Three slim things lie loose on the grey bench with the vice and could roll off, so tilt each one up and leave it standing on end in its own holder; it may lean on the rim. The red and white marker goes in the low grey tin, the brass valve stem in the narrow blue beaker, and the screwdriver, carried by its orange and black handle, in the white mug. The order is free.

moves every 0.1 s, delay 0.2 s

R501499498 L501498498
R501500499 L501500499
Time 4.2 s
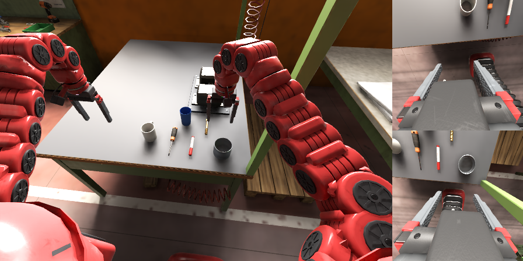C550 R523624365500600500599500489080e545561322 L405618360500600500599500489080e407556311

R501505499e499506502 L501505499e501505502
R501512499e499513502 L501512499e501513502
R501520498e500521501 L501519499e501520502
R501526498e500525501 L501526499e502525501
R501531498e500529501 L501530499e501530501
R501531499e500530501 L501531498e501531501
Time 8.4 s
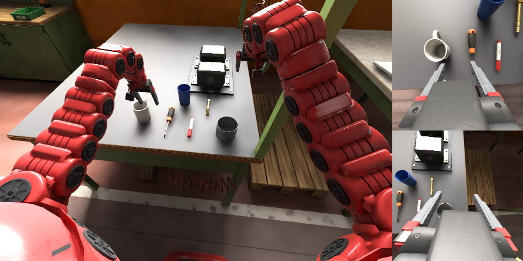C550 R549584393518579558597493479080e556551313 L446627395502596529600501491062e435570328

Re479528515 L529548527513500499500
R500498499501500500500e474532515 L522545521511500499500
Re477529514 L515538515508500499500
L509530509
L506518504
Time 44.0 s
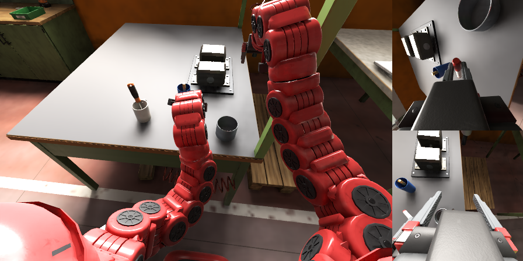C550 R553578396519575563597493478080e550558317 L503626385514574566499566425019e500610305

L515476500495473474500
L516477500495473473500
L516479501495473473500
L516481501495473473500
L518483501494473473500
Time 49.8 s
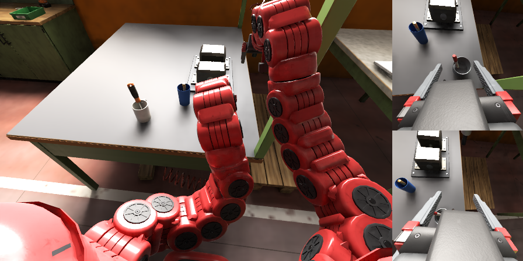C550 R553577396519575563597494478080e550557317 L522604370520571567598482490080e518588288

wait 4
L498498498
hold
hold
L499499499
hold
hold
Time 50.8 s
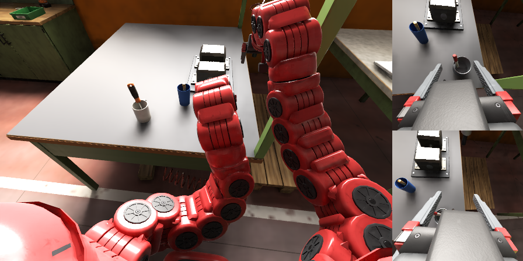C550 R553578396519575563597493478080e550558317 L521604370520571567598482490080e518587288

hold
hold
hold
hold
hold
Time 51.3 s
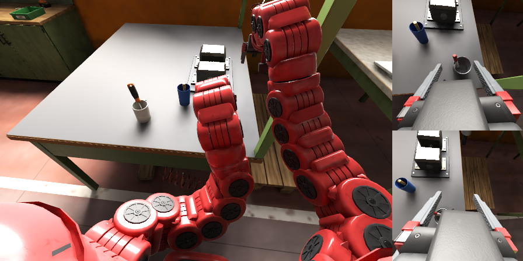C550 R553578396519575563597494478080e550558317 L521604370520571567598482490080e518588288

hold
hold
hold
hold
hold
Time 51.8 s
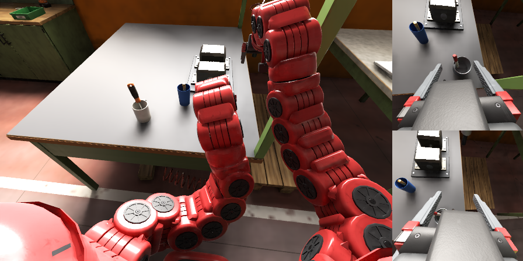C550 R553578396519575563597494478080e550558317 L521604370520571567598482490080e518588289

done
